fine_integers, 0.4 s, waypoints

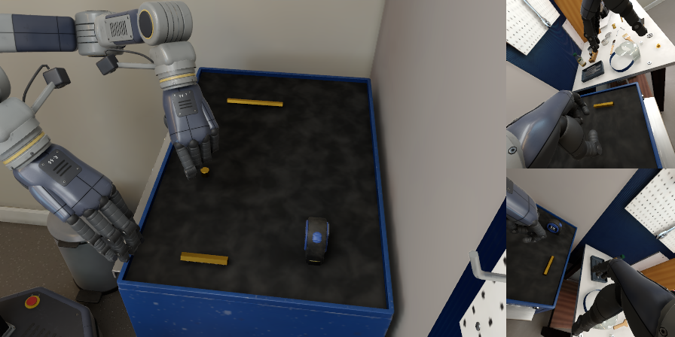R 566 37 185, 0 0 -100, 100 0 0, 96, tips 15 -12 123, 21 106 124, 4 106 125, -13 107 122, -28 104 102. L 588 231 139, -1 0 -100, -70 72 1, 19, tips 17 -23 106, 17 -70 107, 6 -44 74, -10 -40 66, -21 -39 60. Camera 927 -246 691, -29 65 -70, 91 41 0
56598,3733,18474,22197,22212,-61,9600,1492,-1201,12307,2112,10562,12425,393,10631,12533,-1256,10666,12163,-2815,10434,10224,58806,23088,13915,11771,-29079,-58,1861,1660,-2335,10640,1688,-7001,10743,614,-4390,7367,-994,-4023,6618,-2143,-3938,5959

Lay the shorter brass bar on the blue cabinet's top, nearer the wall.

56588,3779,18442,22200,22215,-43,9600,1492,-1200,12307,2112,10562,12425,393,10631,12533,-1256,10666,12164,-2815,10434,10224,63325,17914,7653,7311,-30523,59,1418,1676,-2439,10643,1643,-6984,10740,613,-4392,7380,-1009,-4054,6610,-2099,-3965,5937
